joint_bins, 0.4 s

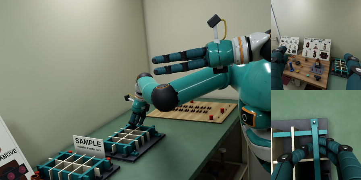R joints 113 4 108 122 112 76 -144, 406 -521 852, 20 -30 -93, -77 -63 3, 7, tips 0 -12 145, 12 11 146, -12 12 147. L joints 73 76 2 133 -119 64 -50, 512 170 1260, 86 -50 -7, -51 -86 -8, 126, tips 0 75 145, 12 -74 147, -12 -74 147. Torso joints 402. Base. Camera 789 851 1394, -27 -93 -25, -94 31 -11

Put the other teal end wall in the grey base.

128 128 128 128 128 128 128 24 128 123 129 128 132 129 128 132 129 128 128 128 128 128 128 128 255 128 128 128 128 128 128 128 128 128 128 128 128 128
